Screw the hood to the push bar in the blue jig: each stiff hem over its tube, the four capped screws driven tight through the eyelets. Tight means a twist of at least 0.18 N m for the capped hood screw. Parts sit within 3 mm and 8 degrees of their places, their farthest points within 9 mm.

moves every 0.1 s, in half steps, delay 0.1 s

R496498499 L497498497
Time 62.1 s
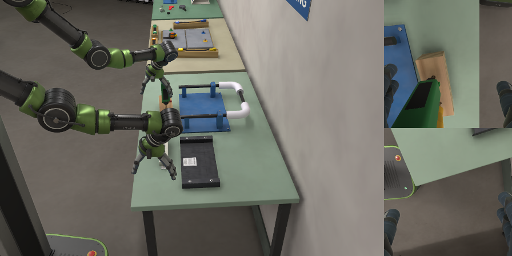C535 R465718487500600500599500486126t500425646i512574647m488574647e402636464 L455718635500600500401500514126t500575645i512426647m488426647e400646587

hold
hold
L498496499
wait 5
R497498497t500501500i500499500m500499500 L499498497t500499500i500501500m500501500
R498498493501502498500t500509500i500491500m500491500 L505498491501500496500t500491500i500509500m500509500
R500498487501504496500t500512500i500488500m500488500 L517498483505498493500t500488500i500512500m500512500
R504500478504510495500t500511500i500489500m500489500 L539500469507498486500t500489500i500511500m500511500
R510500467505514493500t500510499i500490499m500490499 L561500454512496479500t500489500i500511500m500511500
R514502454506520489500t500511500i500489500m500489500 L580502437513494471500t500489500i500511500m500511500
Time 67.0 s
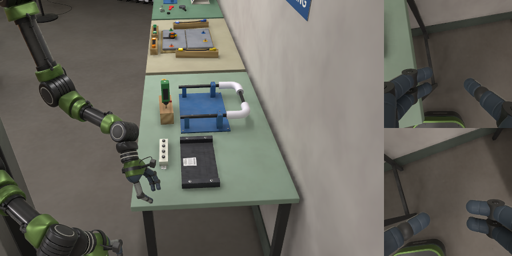C535 R448729393544589491479500402042t500470630i512529631m488529631e352663433 L464725468545589491478501402041t500530646i512471647m488471647e373662540

hold
L497498501
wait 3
L499498504
R499496504 L496498505
hold
R496496505
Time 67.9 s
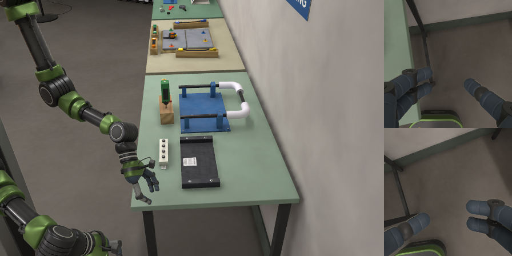C535 R447729393545589491479501402042t500470630i512529631m488529631e352663434 L463725467544589490479500402041t500530646i512471647m488471647e373662540

R497496503 L499496502
hold
hold
hold
B501502502
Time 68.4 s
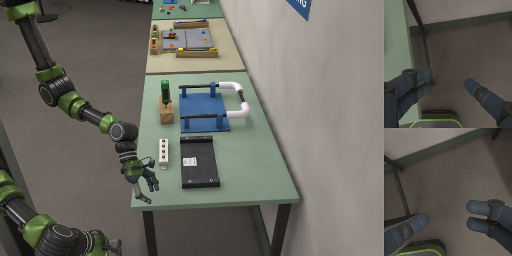C535 R447729393545589491479501402042t500470630i512529631m488529631e352664434 L463725467544589490479500402041t500530646i512471647m488471647e373662540

B505509507
B511519515
B517529522
R505498510497500501500 L504502512 B522538529
B526546535
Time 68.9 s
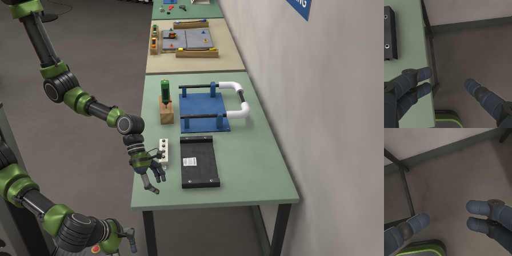C535 R459728407545589493484501401042t500470630i512529631m488529631e360664441 L471724482545589493484501401041t500530646i512471647m488471647e376662549

B529552540
B531555543
B532557545
B532558545
B531557544
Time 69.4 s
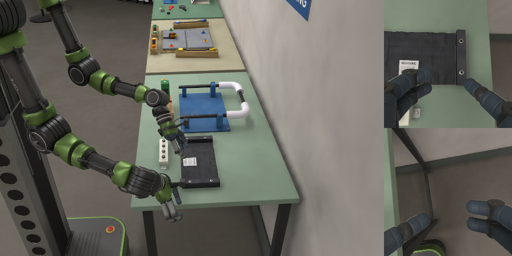C535 R495729463545589501501500400042t500470630i512529631m488529631e392664481 L494725539545589501501500400041t500530646i512471647m488471647e389662590

B530553542
B527548538
B524542533
B519534526
R495498496 B514524519
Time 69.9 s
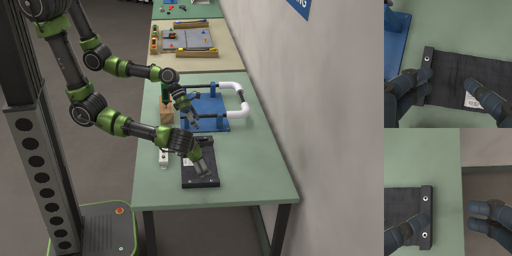C535 R514729506545589506513500401042t500470630i512529631m488529631e409664509 L503725582545589506513500401041t500530646i512471647m488471647e393662616

B508514512
hold
hold
hold
hold
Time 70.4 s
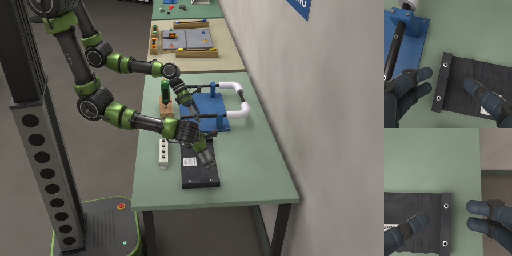C535 R517728516545589507516500401042t500470630i512529631m488529631e413664519 L504725591545589507516500401041t500530646i512471647m488471647e393662625

hold
hold
hold
hold
hold
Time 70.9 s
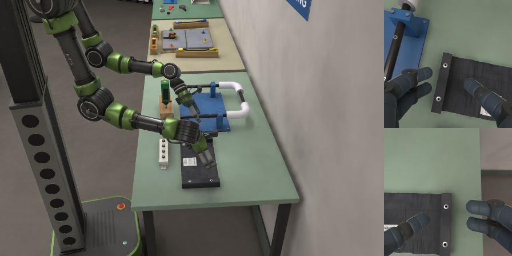C535 R518729516545589507516500401042t500470630i512529631m488529631e413664518 L505725591545589507516500401041t500530646i512471647m488471647e394662625

R494508500500502500500 L496508499500502500500
R489522502500504500500 L497522503500504500500
R478548507500506500500 L497548508500508500500
R469570510500510500500 L496570511500510500500
R460586511500512500500 L495586513500512500500
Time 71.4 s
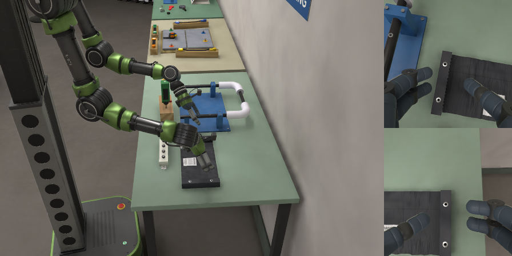C535 R515735516545589506513500401042t500470630i512529631m488529631e412664519 L505732591545589506513500401041t500530646i512471647m488471647e395662625

R458588510500514500500 L494588511500512500500
R466570507 L495570509500512500500
R475550504501508498500 L495550507
R486526503 L496526505
hold
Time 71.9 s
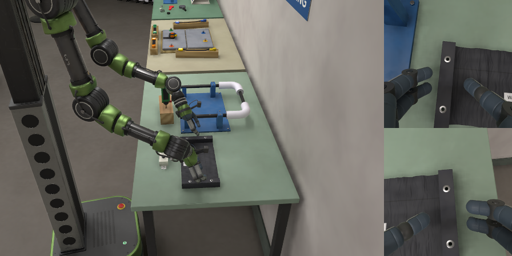C535 R509750518545589503506501400042t500470630i512529631m488529631e408665520 L504746593545589503506500400041t500530646i512471647m488471647e401660625

hold
R497498501
hold
hold
L498498499
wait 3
R499506502498500499500 L499506502
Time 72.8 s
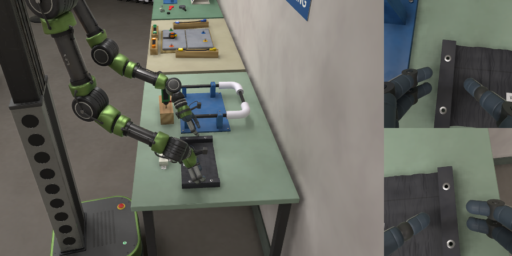C535 R509750518546589503505501400042t500470630i512529631m488529631e408665520 L504746593545589503506500400041t500530646i512471647m488471647e401660625

R499516502 L499516504499502497500
R501530503497500501500 L501532504
R499542502 L501542504
R499546504 L501546503
R499544502 L497546501
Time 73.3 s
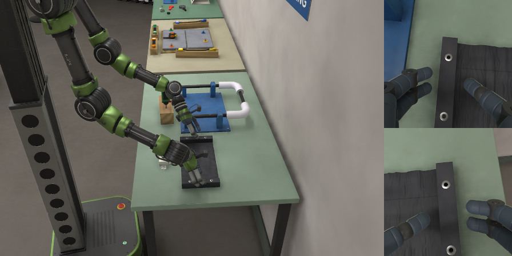C535 R509756518545589502505500400042t500470630i512529631m488529631e411664520 L504752593546589502505500400041t500530646i512471647m488471647e404658624

R497536501 L497538501
R497528501 L497528501
L497516501
R497506501
hold
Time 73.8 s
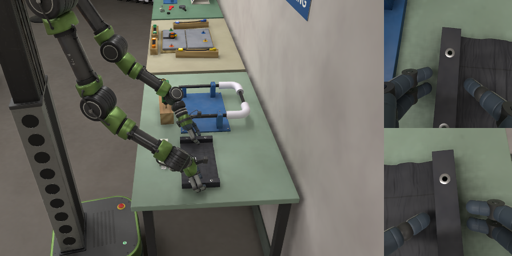C535 R509762518545589502505500400042t500470630i512529631m488529631e416663518 L505759593546589502505500400041t500530646i512471647m488471647e412655623

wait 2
Rt500505500i500495500m500495500 Lt500494500i500505500m500505500
hold
Rt500505500i500495500m500495500 Li500505500m500505500
Rt500505500i500495500m500495500 Lt500494500i500505500m500505500
R497498501t500505500i500495500m500495500 Lt500494500i500505500m500505500
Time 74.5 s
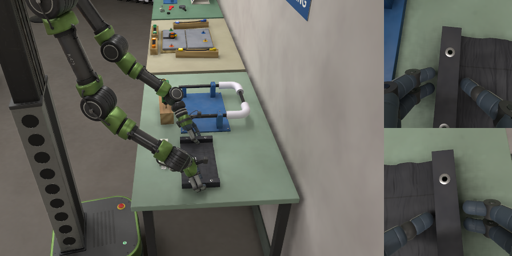C535 R509763518545589502505500400033t500475629i512524631m488524631e416663518 L505759593546589502505500400031t500524646i512476647m488476647e413654623

Rt500505500i500495500m500495500 Lt500494500i500505500m500505500
Rt500505500i500495500m500495500 Lt500494500i500505500m500505500
Rt500503500i500495500m500495500 Lt500498499i500501499m500501499
Rt500502499i500498499m500498499 Lt500493497i500505498m500505498
Rt500506496i500496497m500496497 Lt500487494i500510496m500510496
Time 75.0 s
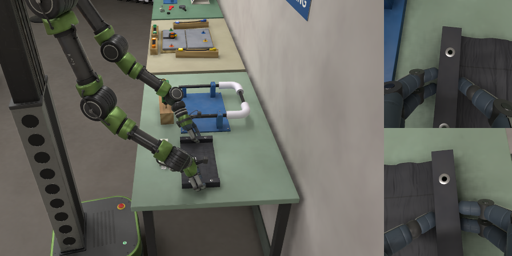C535 R509762518545589502505500400023t500479630i512519631m488519631e416663518 L505759593546589502505500400023t500519646i512479647m488480647e413654623

Rt500510494i500493496m500493496 L497498501t500483493i500513496m500513496
Rt500511494 Lt500485494
R497492501i500492497m500492497 L497492501i500513496m500513496
R497482501 L497482501
R497464501 L497462501
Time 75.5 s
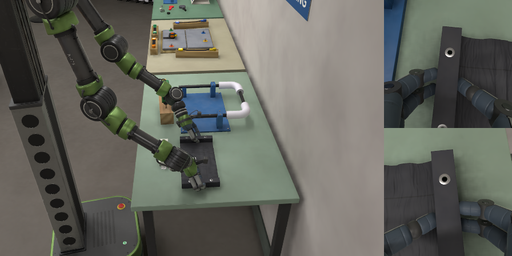C535 R509762518545589502505500400021t500481628i512519630m488519630e416663518 L505759593546589502505500400020t500518645i512480646m488480646e412654623

R497440501 L496440501
R497416501 L495416502
R499398504 L496398505
R499388508 L499388510
R502384513 L499384515
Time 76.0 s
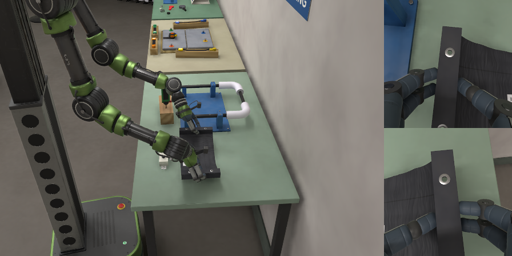C535 R509747518545589502505499400021t500481628i512519630m488519630e408665520 L504744594546589502505500400020t500518645i512480646m488480646e401660625

R502378518 L500384519500498500500
R505372523 L500388523
R504368529500498500500 L502402524
R504366531 L502422524
R503382529 L501446520
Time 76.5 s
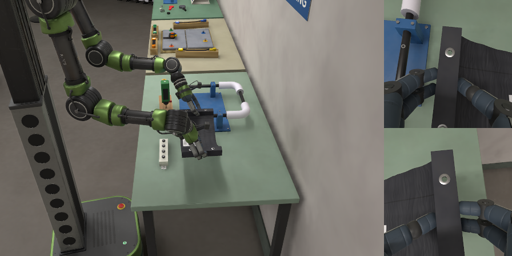C535 R510721523545589502506499400021t500481628i512519630m488519630e402665522 L505721598546589502505500400020t500518645i512480646m488480646e393662627

R502406524 L501468515
R501440515
R500468506
hold
R497496501
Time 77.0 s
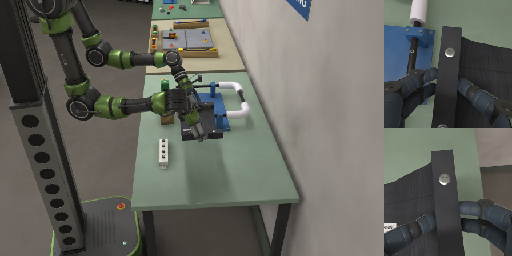C535 R511705527545589502506499400021t500481628i512519630m488519630e402665523 L505716600546589502506500400020t500518645i512480646m488480646e393662628

hold
hold
B500501500
B501506500
B504514500
B506524500
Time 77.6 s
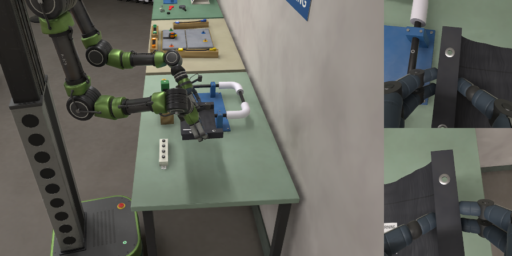C535 R511706527545589503506500400021t500481628i512519630m488519630e402665524 L505716601546589503505500400020t500518645i512480646m488480646e393662629

B508533500
B510542500
B512550500
B513556500
B515560499
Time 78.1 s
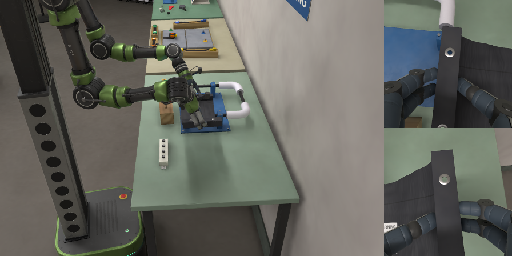C535 R511705550545589502506499400021t500481628i512519630m488519630e402665543 L505716623546589502506500400020t500518645i512480646m488480646e393662649

B516564499
B516566500
Rt500509496i500492496m500492496 B516567500
B516567500
B516566500
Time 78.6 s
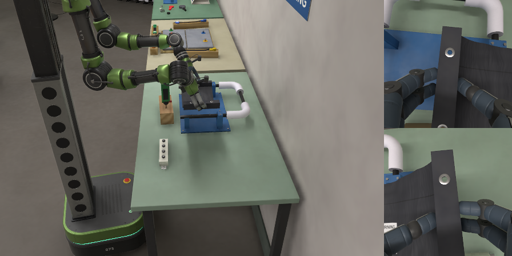C535 R511705586545589502506499400021t500481628i512519630m488519630e402665578 L506716659546589502505500400020t500518645i512480646m488480646e393662684

B515562500
B514557499
B512551499
B511544500
B509537500
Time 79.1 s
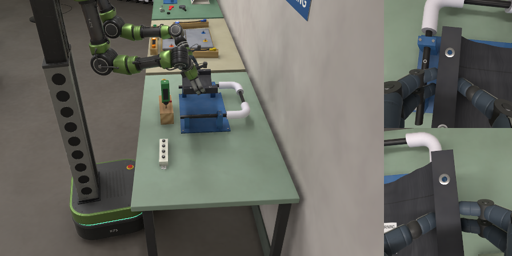C535 R511705618545589502506499400021t500481629i512519630m488519630e402665612 L506716692546589502505499400020t500518645i512480646m488480646e394662717

Lt500487495i500514495m500514495 B507528500
B504519500
B502509500
hold
hold
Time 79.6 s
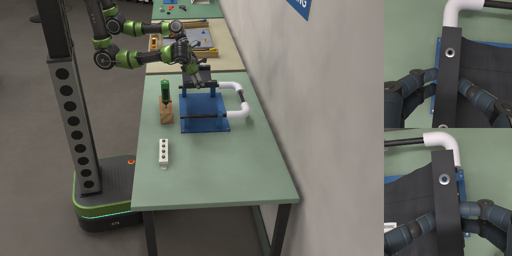C535 R511705630545589502506499400021t500481629i512519630m488519630e402665626 L506716703546589502505499400020t500518645i512480646m488480646e394662731

hold
hold
hold
R498496506
hold
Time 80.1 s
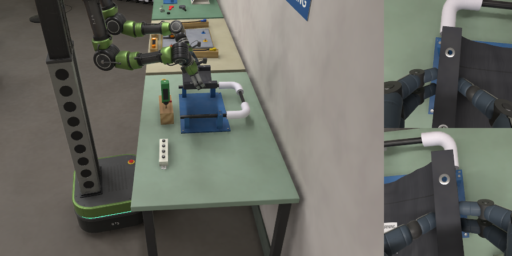C535 R511706629545589502506499400021t500481629i512519630m488519630e402665625 L506716702546589502505500400020t500518645i512480646m488480646e394662731

hold
hold
hold
R497510501 L499504497
R497524501 L499512497
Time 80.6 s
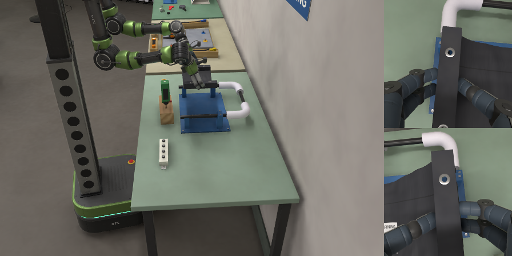C535 R511706629545589502506499400021t500481629i512519630m488519630e402665625 L506716702546589502505500400020t500518645i512480646m488480646e394662731

R499550504 L500528494
R499574502 L500542489
R499596502 L502554484
R497606501 L502560482
R497604501 L502562482
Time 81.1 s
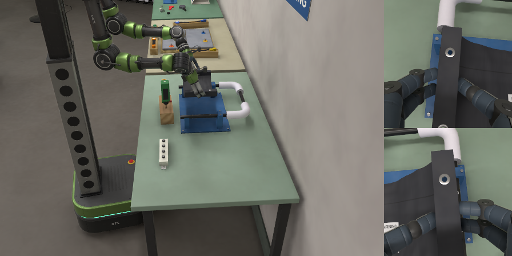C535 R512722629545589502506500400021t500481629i512519630m488519630e402665625 L507725699546589502505500400020t500518645i512480646m488480646e396662730

R497596501 L500558483
R497576501 L500544487
R497554503 L501528492
R497528501 L499514497
R497510501
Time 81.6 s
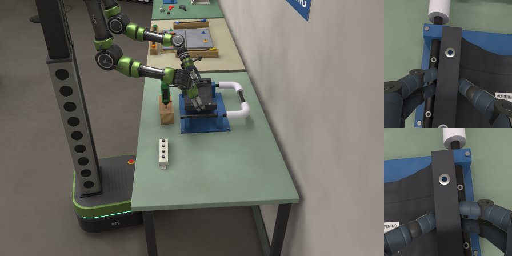C535 R512737629545589502506499400021t500481629i512519630m488519630e405665625 L507734697546589502505500400020t500518645i512480646m488480646e399661729

L496500501
R497498501
hold
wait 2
R498500493500502500500 L497500509
R499504485 L496504518
